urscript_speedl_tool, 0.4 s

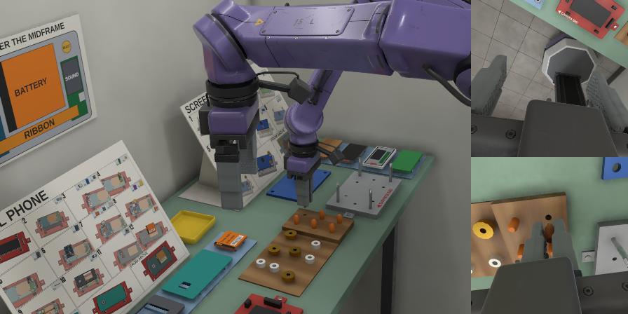R 112 744 1309, -1 100 0, 46 0 89, 12. L -24 409 778, 0 100 0, 21 0 98, 94. Base. Camera 803, -3 43 90, 100 7 0

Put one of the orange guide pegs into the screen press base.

speedl(in_tool([-0.057, 0.184, -0.058, 0.00, 0.00, 0.00]), a=5) # right
rq_move(255) # right
speedl(in_tool([0.000, 0.000, 0.000, 0.00, 0.00, 0.00]), a=5) # left
rq_move(0) # left
set_base([0.000, 0.000, 0.000])
